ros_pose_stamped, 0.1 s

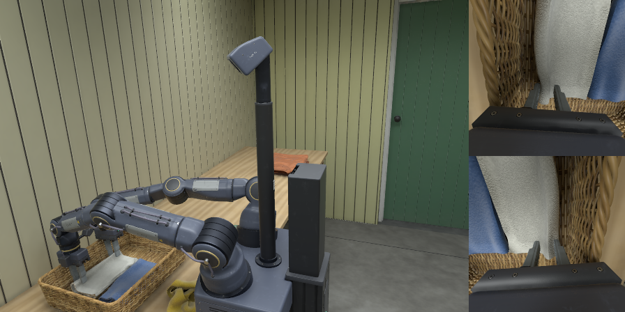R 652 2 852, -11 0 -99, 99 -1 -11, 28. L 653 184 851, -11 0 -99, -99 1 11, 28. Base. Camera -330 952 1612, 38 -88 -28, -92 -38 -5
right_pose: {position: {x: 0.6520, y: 0.0017, z: 0.8524}, orientation: {x: -0.711, y: -0.701, z: 0.038, w: 0.039}}
right_gripper: {position: 0.0279}
left_pose: {position: {x: 0.6527, y: 0.1839, z: 0.8515}, orientation: {x: 0.704, y: -0.708, z: -0.038, w: 0.039}}
left_gripper: {position: 0.0277}
base: {forward: 0.0000, left: 0.0000, turn_left: 0.000}

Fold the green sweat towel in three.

right_pose: {position: {x: 0.6599, y: 0.0026, z: 0.8619}, orientation: {x: -0.712, y: -0.702, z: 0.018, w: 0.022}}
left_pose: {position: {x: 0.6603, y: 0.1840, z: 0.8610}, orientation: {x: 0.705, y: -0.709, z: -0.019, w: 0.017}}
